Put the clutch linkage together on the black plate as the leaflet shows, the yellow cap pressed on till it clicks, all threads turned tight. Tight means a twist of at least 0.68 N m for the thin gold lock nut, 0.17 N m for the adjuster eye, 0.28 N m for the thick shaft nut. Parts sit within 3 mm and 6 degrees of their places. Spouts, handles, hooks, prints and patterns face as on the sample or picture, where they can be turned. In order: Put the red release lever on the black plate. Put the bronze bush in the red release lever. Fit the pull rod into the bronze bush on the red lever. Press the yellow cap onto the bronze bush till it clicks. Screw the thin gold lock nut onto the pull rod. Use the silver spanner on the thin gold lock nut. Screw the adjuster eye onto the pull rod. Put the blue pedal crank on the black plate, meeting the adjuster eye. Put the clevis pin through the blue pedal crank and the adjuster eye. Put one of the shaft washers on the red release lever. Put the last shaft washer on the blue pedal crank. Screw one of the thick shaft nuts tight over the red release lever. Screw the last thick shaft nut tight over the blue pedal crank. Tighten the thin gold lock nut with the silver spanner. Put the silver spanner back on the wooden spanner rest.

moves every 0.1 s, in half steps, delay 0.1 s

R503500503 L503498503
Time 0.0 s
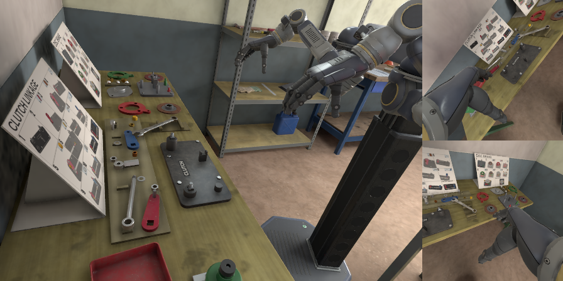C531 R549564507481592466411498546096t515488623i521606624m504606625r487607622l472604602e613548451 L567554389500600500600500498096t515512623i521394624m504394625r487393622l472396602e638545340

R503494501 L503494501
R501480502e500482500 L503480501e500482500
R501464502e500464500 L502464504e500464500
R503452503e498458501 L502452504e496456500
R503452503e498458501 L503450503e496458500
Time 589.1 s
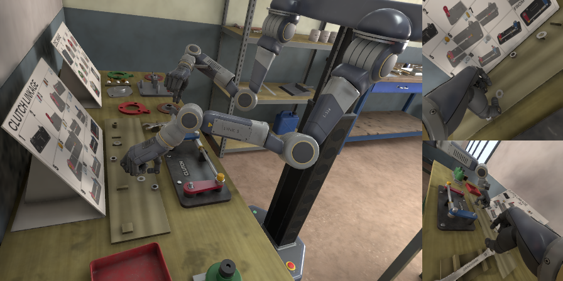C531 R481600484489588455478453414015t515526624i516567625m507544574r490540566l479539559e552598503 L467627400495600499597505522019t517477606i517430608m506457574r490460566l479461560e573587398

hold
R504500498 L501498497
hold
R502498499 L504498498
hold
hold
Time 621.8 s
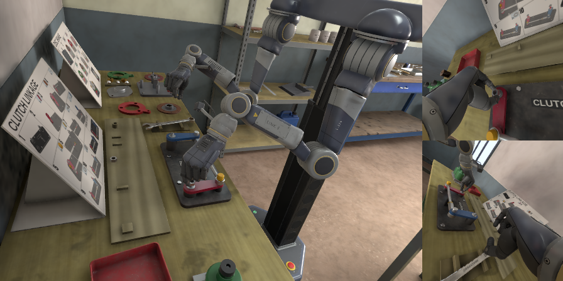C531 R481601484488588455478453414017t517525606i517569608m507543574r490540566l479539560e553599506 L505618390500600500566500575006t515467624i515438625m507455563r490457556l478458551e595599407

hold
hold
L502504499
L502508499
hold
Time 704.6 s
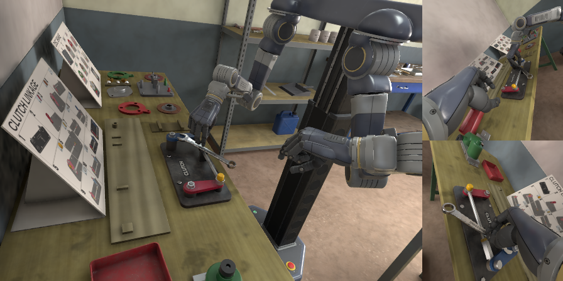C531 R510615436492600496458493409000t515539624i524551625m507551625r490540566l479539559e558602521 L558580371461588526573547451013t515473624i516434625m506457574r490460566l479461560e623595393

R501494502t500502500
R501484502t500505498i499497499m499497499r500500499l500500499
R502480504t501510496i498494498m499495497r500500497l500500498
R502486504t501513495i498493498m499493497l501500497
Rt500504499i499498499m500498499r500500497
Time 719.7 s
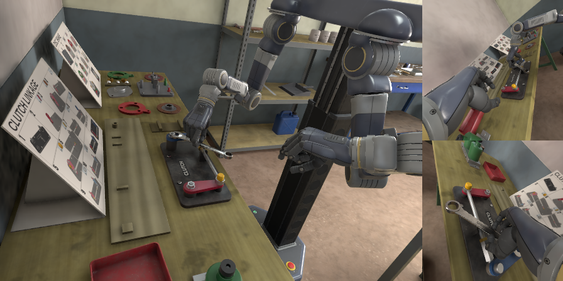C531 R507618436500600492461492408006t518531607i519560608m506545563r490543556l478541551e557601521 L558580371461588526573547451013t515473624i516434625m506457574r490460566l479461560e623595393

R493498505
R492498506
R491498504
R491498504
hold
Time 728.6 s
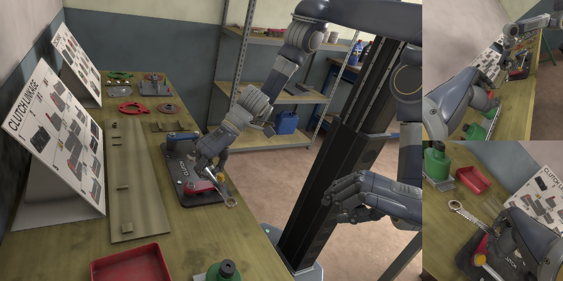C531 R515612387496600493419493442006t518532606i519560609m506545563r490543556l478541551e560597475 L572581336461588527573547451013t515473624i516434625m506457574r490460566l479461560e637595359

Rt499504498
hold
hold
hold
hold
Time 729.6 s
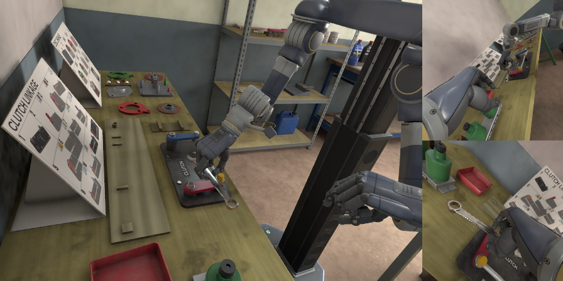C531 R516612387496600493419493442006t518532607i519560609m506545563r490543556l478541551e560597474 L572580336461588526573547451013t515473624i516434625m506457574r490460566l479461560e637595359

R522504474495492504500
R528508463494488507500
R533510454492486507500
R537510453490486508500
R533512458492486507500
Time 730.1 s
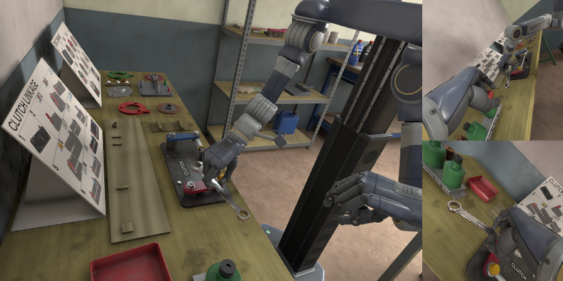C531 R522615377492599487426485435006t518532607i519560609m506545563r490543556l478541551e561597473 L572580336461588526573547451013t515473624i516434625m506457574r490460566l479461560e637595358

R526514468493490505500
R516518481495494504500
R508522493
R504522498498498501500
R501522502
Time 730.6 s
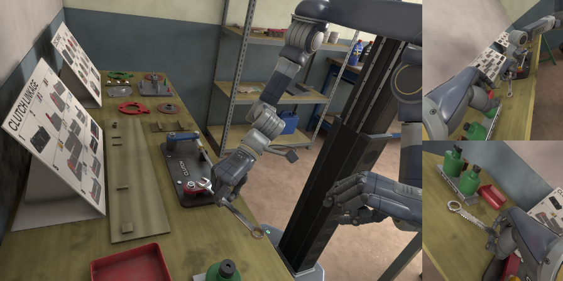C531 R527620370489598482431480431006t518532607i519560609m506545563r490543556l478541551e563598473 L572580336461588526573547451013t515473624i516434625m506457574r490460566l479461560e637595359

R502518504
R502512504
hold
hold
hold
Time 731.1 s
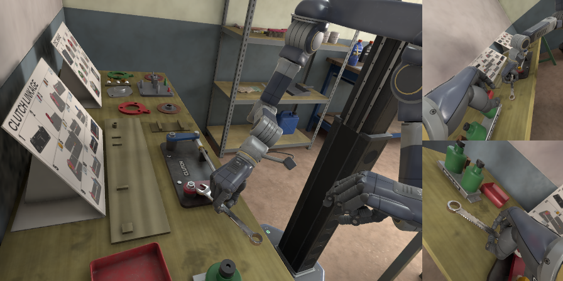C531 R527624370489598482431480430006t518532607i519560609m506545563r490543556l478541551e564598473 L572580336461588526573547451013t515473624i516434625m506457574r490460566l479461560e637595359

hold
R497496503500498500500
R495496504500496500500
R494496507497496499500
R494496507497496499500
R494498507
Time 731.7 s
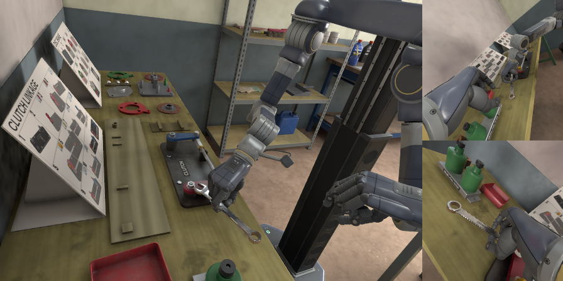C531 R526624371490598481433479428006t518532607i519560609m506545563r490543556l478541551e564599474 L572580336461588526573547451013t515473624i516434625m506457574r490460566l479461560e637595359

R496498506
Ri501491494
hold
hold
R502500504
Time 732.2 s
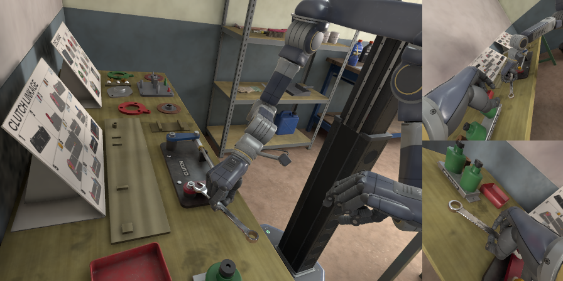C531 R525624371490598481433479428006t518532607i518560608m506545563r490543556l478541551e564599475 L572580336461588526573547451013t515473624i516434625m506457574r490460566l479461560e637595359

R500500504
R496500506
R496498506
R494498507
R492498507
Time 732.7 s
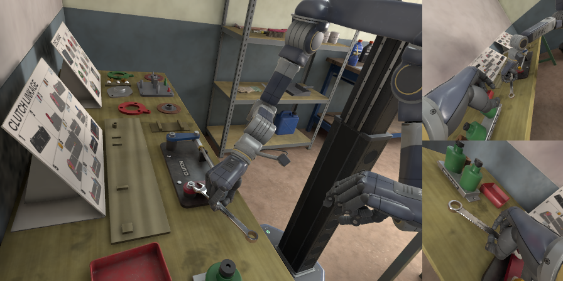C531 R524624371490598481434479428006t518531607i518560608m506545563r490543556l478541551e564599475 L572581336461588526573547451013t515473624i516434625m506457574r490460566l479461560e637595359

hold
Rt497504498
hold
hold
R500498504
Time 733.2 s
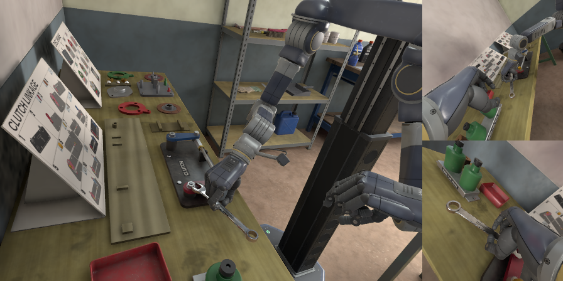C531 R524624372490598481434479428006t518531608i518559608m506545563r490543556l478541551e564599475 L572580336461588526573547451013t515473624i516434625m506457574r490460566l479461560e637595358

R503498501
R504498500
R506496498
hold
hold
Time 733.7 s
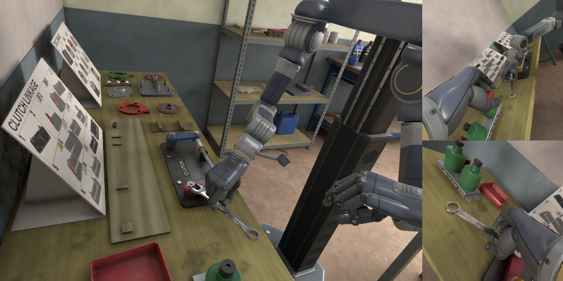C531 R524624371490598481433479428004t517532607i519557606m506545563r490543556l478541551e564599475 L572580336461588526573547451013t515473624i516434625m506457574r490460566l479461560e637595359

Rt502505497i500498501
R502500504t502504498
Rt501502501i499500504m500499512r500497510l501498509
Rt500502502i500499503
R501496502t500493502i498511502m500500507r500499506l500499505
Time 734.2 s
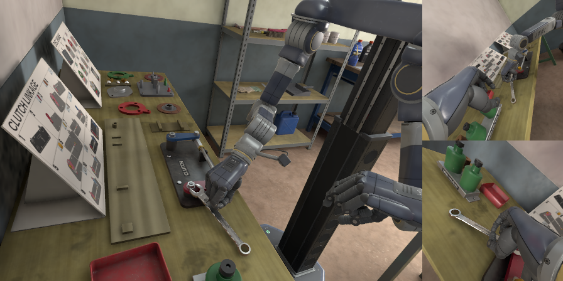C531 R525624371490598481433479428000t517538605i519552607m507543571r490540563l479539557e564599475 L572580336461588526573547451013t515473624i516434625m506457574r490460566l479461560e637595359

R501488502t500491503i498512501m500500502r500500502l500500502
R501480502m500500501r500500501
R502476504t500496500
R501478502
R501486502
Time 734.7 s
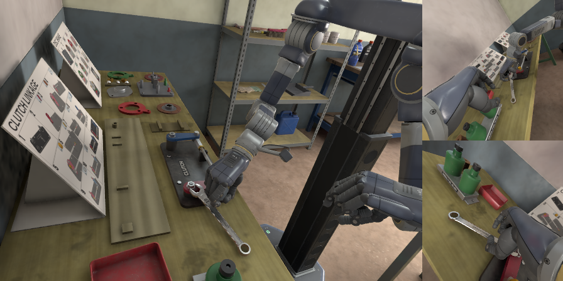C531 R525619371490598481433479428009t517529607i518564608m507543574r490540566l479539559e562598474 L572580336461588526573547451013t515473624i516434625m506457574r490460566l479461560e637595359

hold
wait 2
Rt500499502i500503503m499500502
Rt501491511i499512512m499502515
Rt502479518i501527517m498514536
Rt499468515i504535512m499545547
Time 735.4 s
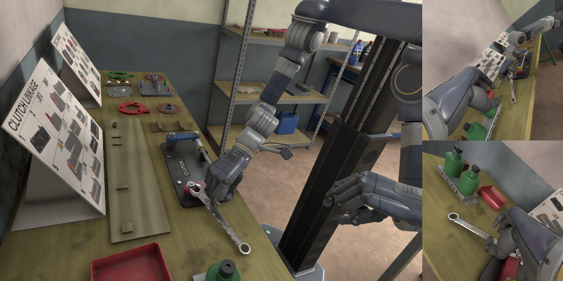C531 R525619371490598481433479428025t518521617i517577620m506545590r490540566l479539559e562598474 L572580336461588526573547451013t515473624i516434625m506457574r490460566l479461560e637595359

Rt498469507i506525505m501559535
Rt497479500i506512500m502543516
Rt498489498i503506499m502526501
hold
hold
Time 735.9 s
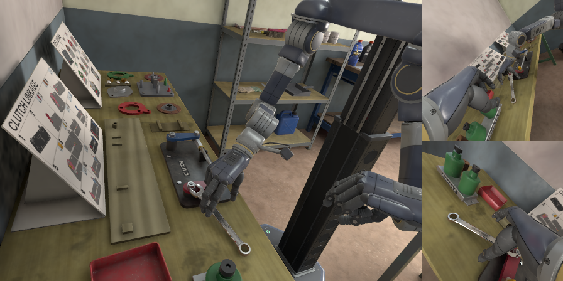C531 R525619371490598481433479428096t516489623i523604625m506602626r490540566l479539559e562598474 L572580336461588526573547451013t515473624i516434625m506457574r490460566l479461560e637595359

Rt500505501i500496501m500497500
Rt500515501i500488501m500487500
Rt500516501i500487501
Rt499513500i500488500m500488500
Rt500512500i500489500m500488500
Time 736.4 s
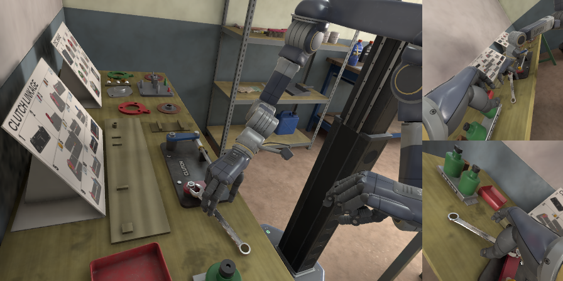C531 R525619371490598481433479428073t515504624i523592626m507593625r490540566l479539559e562598474 L572580336461588526573547451013t515473624i516434625m506457574r490460566l479461560e637595359

Rt500514500i500489500m500488500
Rt500514500i500489500m500488500
Rt500512500i500489500m500488500
Rt500508500i500488500m500488500
Rt500500499i500499500m500499500
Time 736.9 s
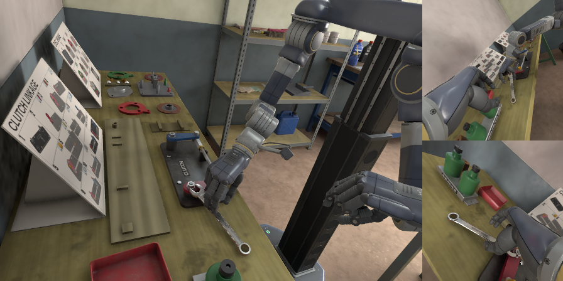C531 R525619371490598481433479428038t515522624i523575626m506574625r490540566l479539559e562598474 L572580336461588526573547451013t515473624i516434625m506457574r490460566l479461560e637595359

Rt500498500i500498500m500499500
Rt500499500i500498500m500499500
Rt500506499i500494499m500495499r500500499
Rt500501500i500498500m500499500r500501500
Rt500501500i500499500m500499500
